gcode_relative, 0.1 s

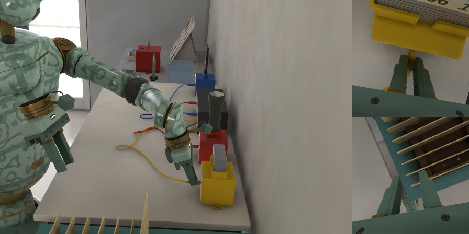R 453 -258 215, 38 6 -92, 16 -99 1, 27. L 657 47 50, 34 13 -93, 35 -94 0, 11. Base. Camera 951 -910 683, -32 86 -40, 93 36 4

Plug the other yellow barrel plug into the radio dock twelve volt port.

T1 G91 G1 X-0.4 Y0.0 Z0.2
T2 G91 G1 X3.3 Y1.2 Z0.2 A0.0 B0.0 C0.0 S0.0
